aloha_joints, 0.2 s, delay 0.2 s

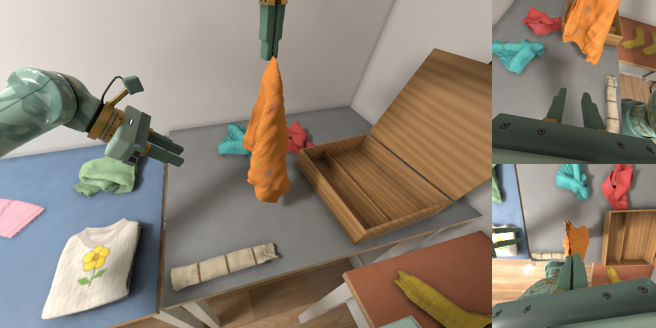R joints 142 24 -108 74 -98 126 -11, 520 -149 400, 0 0 -100, 25 -97 0, 1. L joints 89 39 -71 100 129 -77 -13, 514 50 210, -1 -70 -72, -100 1 1, 28. Torso joints 266. Base. Head -14 46. Camera 175 -20 502, 68 -17 -72, -25 -97 0
[1.546, 0.686, -1.235, 1.742, 2.248, -1.352, -0.226, 0.25, 2.485, 0.411, -1.880, 1.291, -1.718, 2.198, -0.196, 0.01, 0.266, 0.000, 0.000, 0.000, -0.251, 0.798]

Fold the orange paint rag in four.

[1.514, 0.640, -1.229, 1.730, 2.206, -1.297, -0.232, 0.25, 2.491, 0.412, -1.890, 1.295, -1.705, 2.190, -0.489, 0.01, 0.266, 0.000, 0.000, 0.000, -0.248, 0.799]
